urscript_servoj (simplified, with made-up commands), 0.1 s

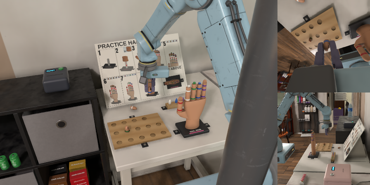R joints -16 27 -2 107 -13 54 14, 522 117 161, 0 0 -100, -25 -97 0, 14. Torso joints 472. Base. Camera -216 359 608, 83 -23 -51, -28 -96 -3
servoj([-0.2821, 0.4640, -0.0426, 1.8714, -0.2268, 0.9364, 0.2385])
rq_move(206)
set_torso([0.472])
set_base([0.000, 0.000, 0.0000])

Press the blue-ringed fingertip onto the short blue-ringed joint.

servoj([-0.2689, 0.3346, -0.1212, 1.9142, -0.2262, 1.0481, 0.3657])
rq_move(223)
